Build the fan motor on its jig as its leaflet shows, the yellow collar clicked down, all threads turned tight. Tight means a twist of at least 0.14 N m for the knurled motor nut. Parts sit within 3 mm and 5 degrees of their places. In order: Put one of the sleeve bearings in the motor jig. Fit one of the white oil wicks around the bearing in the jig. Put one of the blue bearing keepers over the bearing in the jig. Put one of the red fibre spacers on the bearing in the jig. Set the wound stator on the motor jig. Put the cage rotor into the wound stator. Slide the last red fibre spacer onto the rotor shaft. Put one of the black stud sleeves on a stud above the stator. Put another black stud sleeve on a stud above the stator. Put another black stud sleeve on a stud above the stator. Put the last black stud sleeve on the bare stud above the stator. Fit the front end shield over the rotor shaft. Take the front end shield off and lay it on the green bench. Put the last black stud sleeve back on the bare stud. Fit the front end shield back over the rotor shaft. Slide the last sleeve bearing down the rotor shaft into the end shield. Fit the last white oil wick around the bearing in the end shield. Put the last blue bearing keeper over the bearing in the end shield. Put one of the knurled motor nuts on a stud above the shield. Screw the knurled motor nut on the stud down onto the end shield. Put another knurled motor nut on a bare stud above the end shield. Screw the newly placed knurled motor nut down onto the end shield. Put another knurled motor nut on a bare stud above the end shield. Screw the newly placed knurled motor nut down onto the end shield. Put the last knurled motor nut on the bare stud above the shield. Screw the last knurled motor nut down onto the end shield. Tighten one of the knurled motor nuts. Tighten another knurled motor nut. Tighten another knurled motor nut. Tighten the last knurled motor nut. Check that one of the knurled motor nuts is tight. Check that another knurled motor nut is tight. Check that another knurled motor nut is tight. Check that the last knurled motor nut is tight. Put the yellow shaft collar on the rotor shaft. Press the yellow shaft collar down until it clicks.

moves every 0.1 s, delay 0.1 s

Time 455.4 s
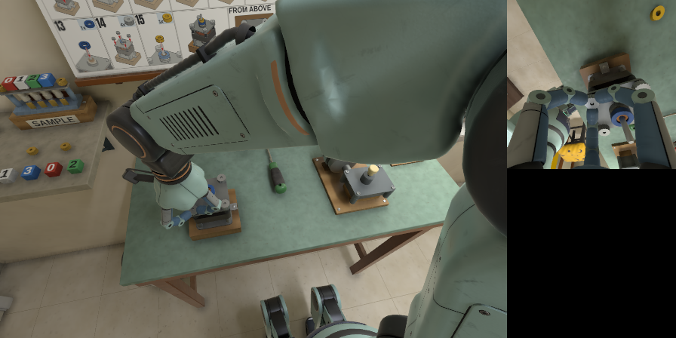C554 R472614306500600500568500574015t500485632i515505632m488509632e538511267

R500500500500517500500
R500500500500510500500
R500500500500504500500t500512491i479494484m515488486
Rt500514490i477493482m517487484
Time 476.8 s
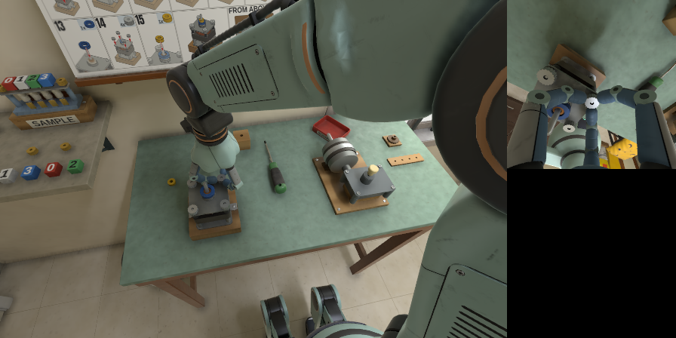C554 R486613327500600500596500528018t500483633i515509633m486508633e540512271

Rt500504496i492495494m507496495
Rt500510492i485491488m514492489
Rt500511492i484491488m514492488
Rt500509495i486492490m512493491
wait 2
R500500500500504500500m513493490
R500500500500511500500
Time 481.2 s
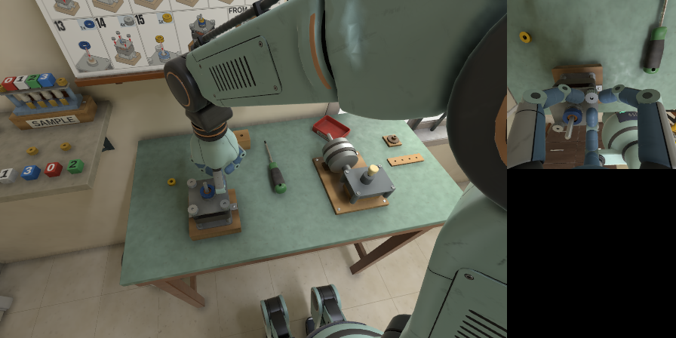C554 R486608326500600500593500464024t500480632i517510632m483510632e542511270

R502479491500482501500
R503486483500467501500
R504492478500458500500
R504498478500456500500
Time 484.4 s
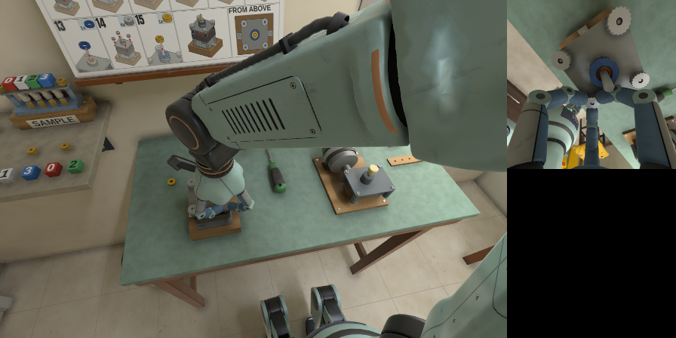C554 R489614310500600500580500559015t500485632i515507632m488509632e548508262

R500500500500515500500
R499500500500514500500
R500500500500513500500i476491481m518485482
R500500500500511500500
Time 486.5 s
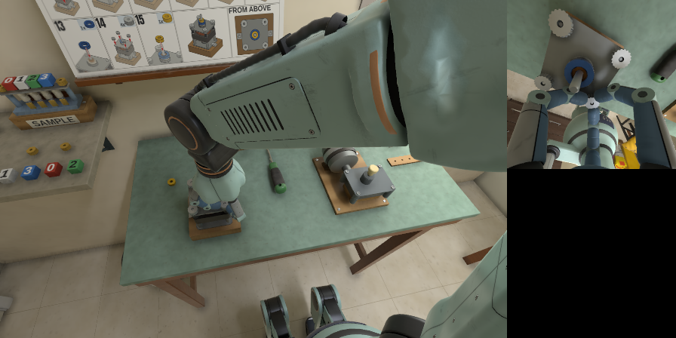C554 R489614310500600500599500514017t500484632i517504632m488511632e548508263

hold
hold
Rt500499500i500503500m498499500
Rt500499501i499503501
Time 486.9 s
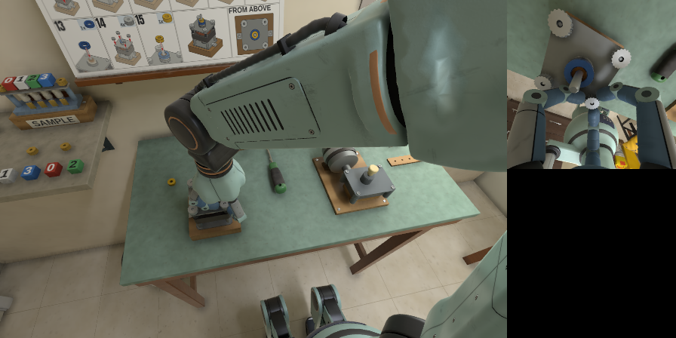C554 R489614310500600500599500514023t500481632i519506632m485512632e548508263

Ri499503501m498498501
hold
Ri499502500
hold
R500498500
R500489500
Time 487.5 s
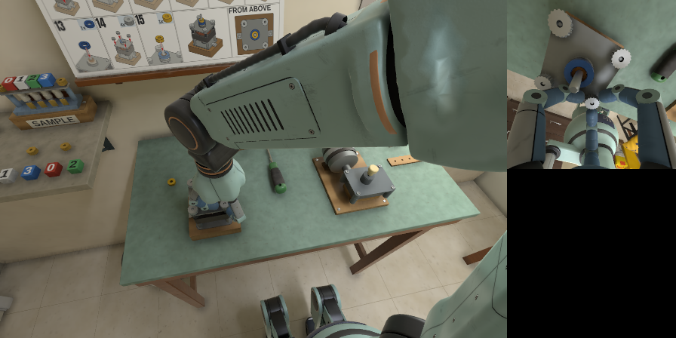C554 R489614310500600500599500514024t500480633i517510633m483510633e548508262

R500479500500499500500
R497476502500492500500
R493477505500482500500
R487482509499469500500
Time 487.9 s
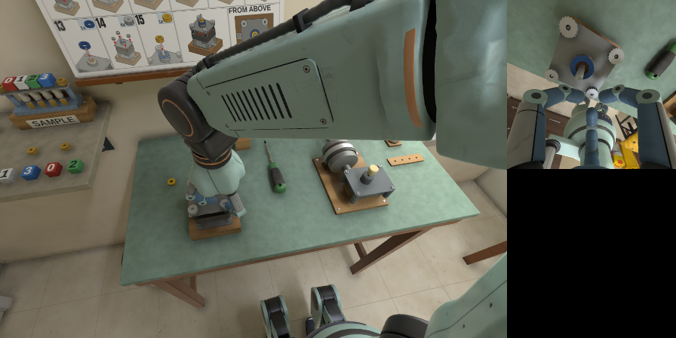C554 R488605310500600501598500522024t500480633i517510633m483510633e550507261

R482487512499459500500
R480493513500454500500
R480498513500453500500
R481503513500452500500
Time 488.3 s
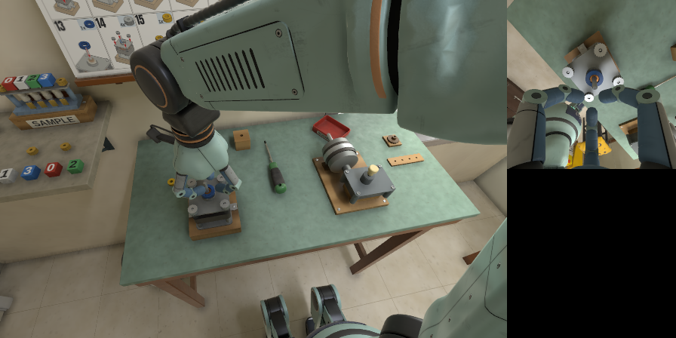C554 R480600315500600500567500574024t500480633i517510633m483510633e544509265

R481507514500452501500
R481512513500453501500
R483516512500455500500
R487518509500464500500
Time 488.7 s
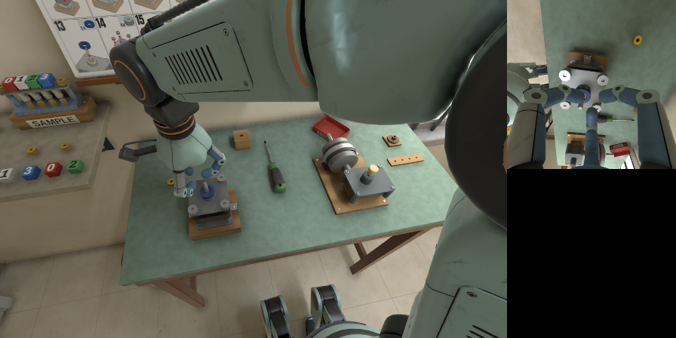C554 R472604321500600500503500600024t500480633i517510633m483510633e536513271

R491518506500475500500
R496511503500488501500
hold
R500500500
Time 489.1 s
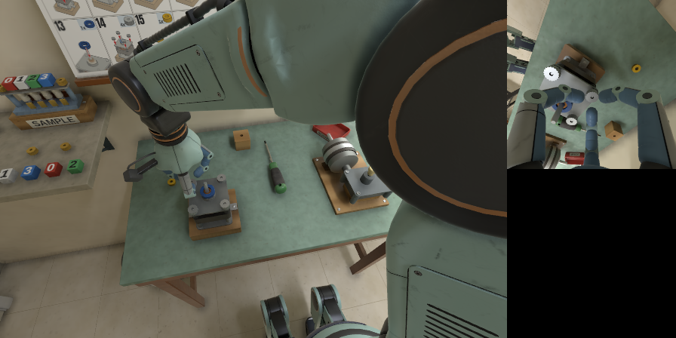C554 R469610323500600500472500596024t500480633i517510633m483510633e533515274

hold
hold
R500504500
R501507500
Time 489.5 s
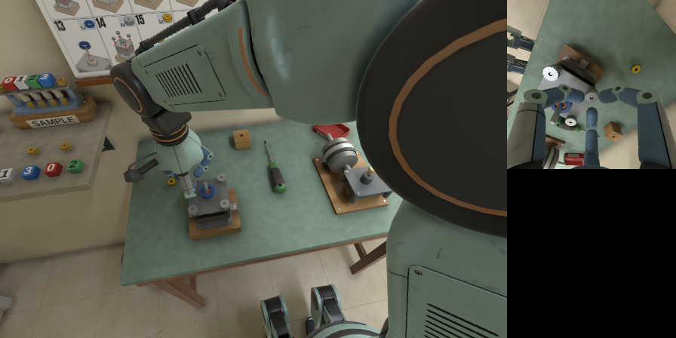C554 R469610323499600500473500596024t500480633i517510633m483510633e533515274

R501508500
R501506500
R500504500
Rt500505500i495497500m504497500
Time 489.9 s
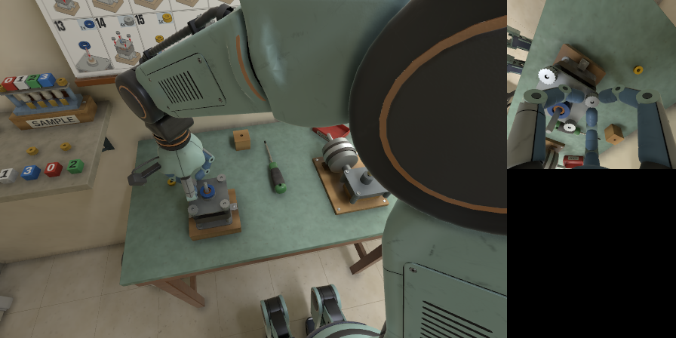C554 R469613323499600500473500596024t500480633i517510633m483510633e532515275

R500501500
Rt500505500m505497500
R500500500t500500499i499499499m501499499
Rt500505496i491494493m509495493
Rt500512491i483490486m516490486
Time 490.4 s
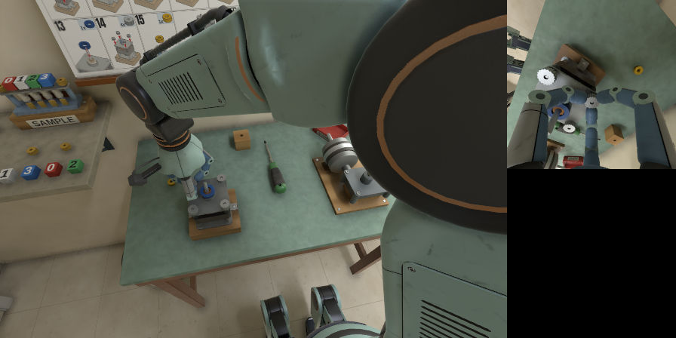C554 R469613323499600500473500596017t500484632i514508633m486508633e532515275

Rm516491487
Rt500511493
R500499500500501499500
R500499500500507499500
R500499500500514500500
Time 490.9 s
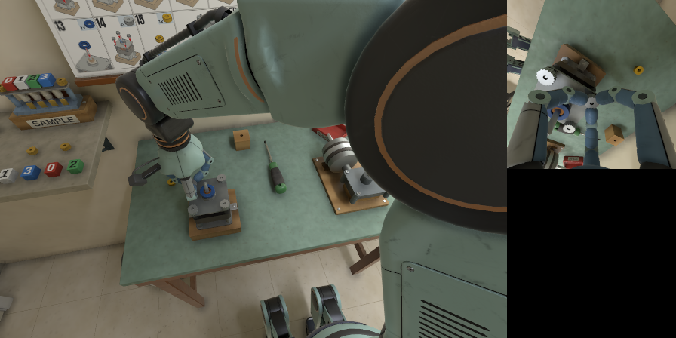C554 R469613323500600500475500597015t500485632i514508632m487508632e532515275

R500499500500517501500
R500499500500516500500t500512491i481491485m517489486
R500500500501515500500t500514490i479490483m518487484
R500500500501514500500t500515489i476490480m519486482
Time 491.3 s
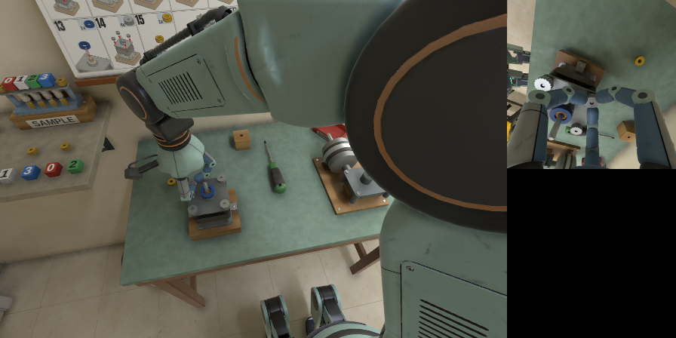C554 R469613323500600500498500600015t500485632i515506632m488509632e532515275

R500500500500512500500
R499500500499511499500m518485481
R499500500500510500500i475491479
R500500500500510500500
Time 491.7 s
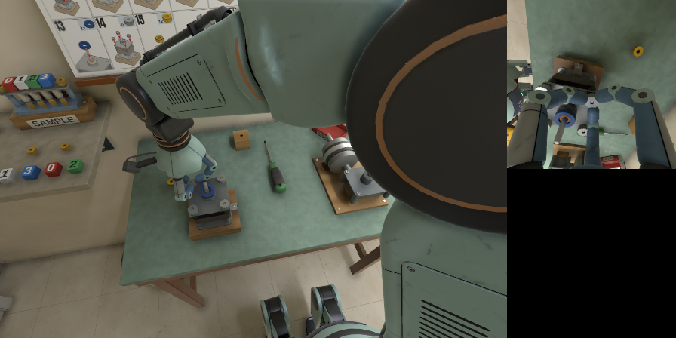C554 R469613323500600500515500599015t500485632i515506632m488510632e532515275

R500500500500509500500
R499500500500509499500
R500500500500508500500i474492479m518483481
R500500500500508500500
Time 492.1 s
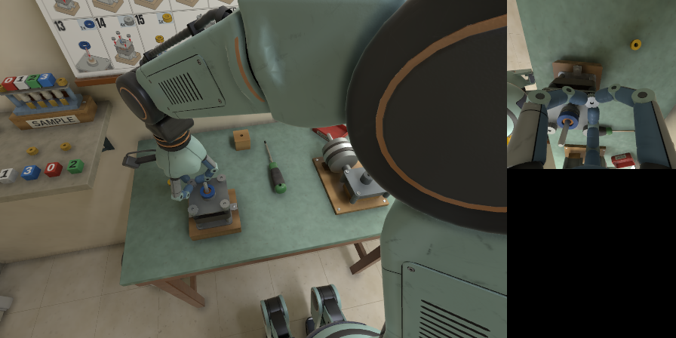C554 R469613323500600500528500596015t500485632i516505632m489510632e532515275

R500500500500508500500
R500500500500507500500i473494479m517482481
R500500500500505500500
hold
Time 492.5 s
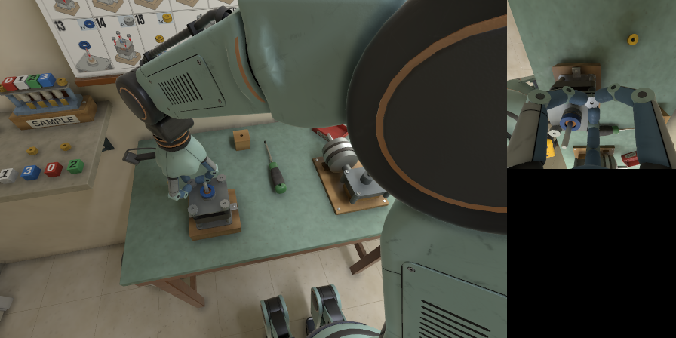C554 R469613323499600500537500593015t500485632i516504632m489511632e532515275

Ri473496479m516480481
hold
Rt500512492i479494485m515486486
Rt500504497i492499496m505494496
Rt500499500i501500500m499500500
Rt500497500i503502500m497501500
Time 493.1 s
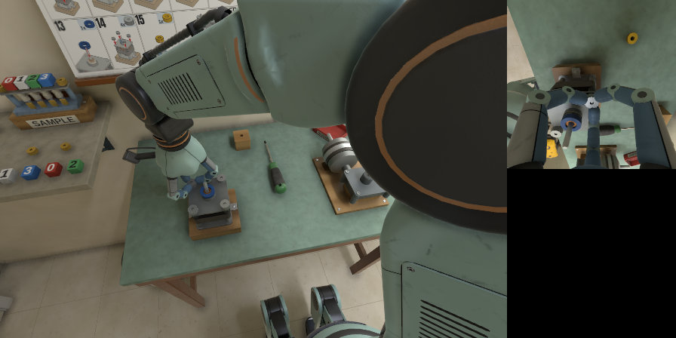C554 R469613323500600500538500593016t500485632i516504633m489511632e532515275

Rt500496500i504502500m496502500
hold
Ri501502500
Ri499503500m498499500
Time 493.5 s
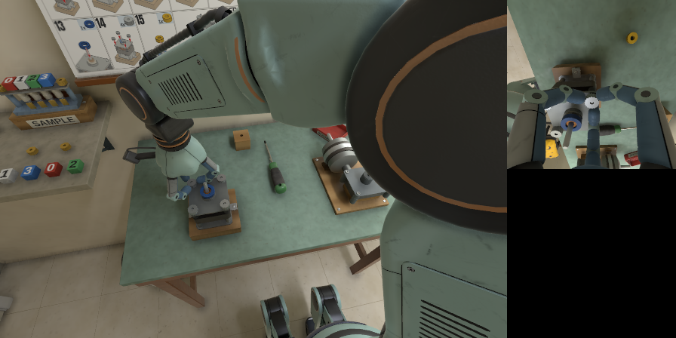C554 R469613323500600500538500593024t500481632i519506633m485513632e532515275

Ri499503500m498498500
Rt500499501i499503500
Rm499498500
Rm499499500
hold
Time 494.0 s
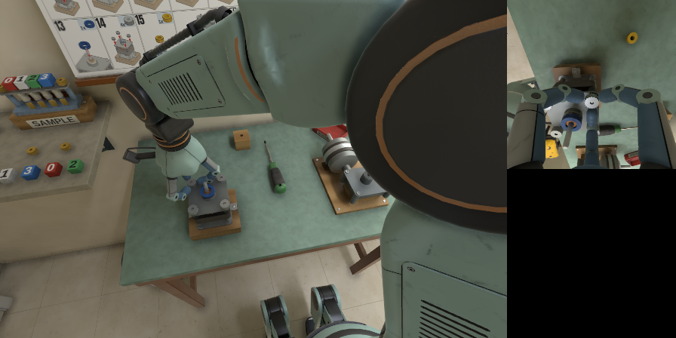C554 R469613323500600500538500593025t500480633i518510633m483510632e532515275

R500498500
R500489500
R500480499
R501476497500499500500
R501476493500498500500
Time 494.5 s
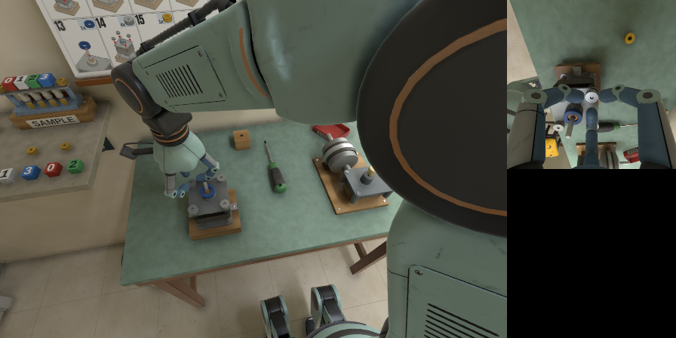C554 R469608323500600500538500593025t500480633i518510633m483510632e534514273

R503482482500496499500
R506490471500494499500
R506504467500493500500
R505515470499492500500
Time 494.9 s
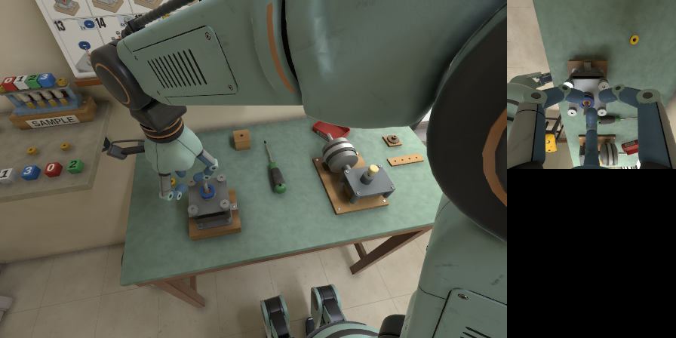C554 R471601314500600501531499595025t500480633i518510633m483510632e540510267

R504520480499494500500
R502519491
R501512497
hold
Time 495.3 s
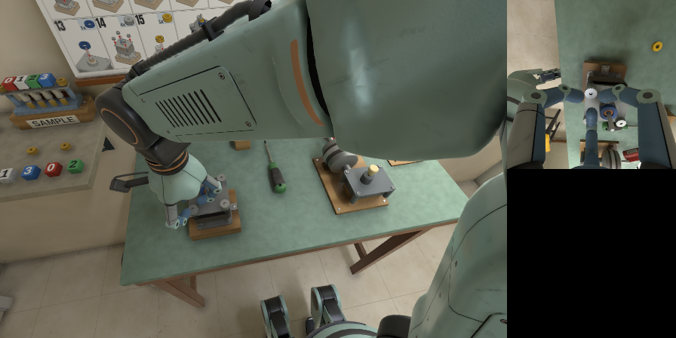C554 R472609307500600500525500597025t500480633i518510633m483510632e540510266

R500500500
hold
hold
R500504500
R499508500500499500500
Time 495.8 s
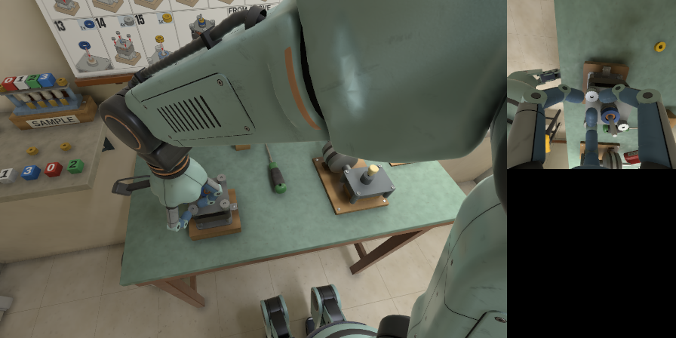C554 R472610307500600500525500597025t500480633i518510633m483510632e540510266

R499509500
R500507500
R501504500
Rt500505500i495498500m504497500
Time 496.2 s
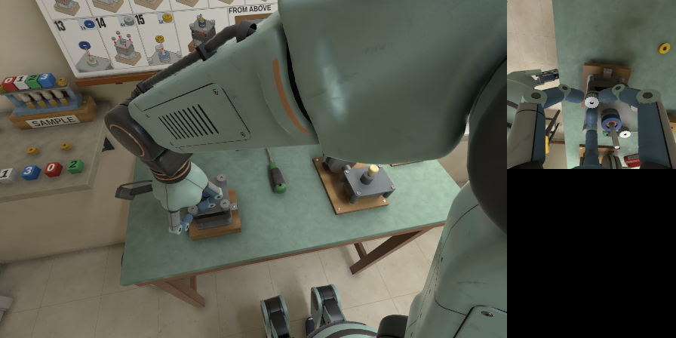C554 R472613307500600500524500597025t500480633i518510633m483510632e539511267

hold
Rt500505500m504497500
Rt500504500i500500499m504497500
Rt500505496i491495494m508495494
Rt500511491i484490487m516491487
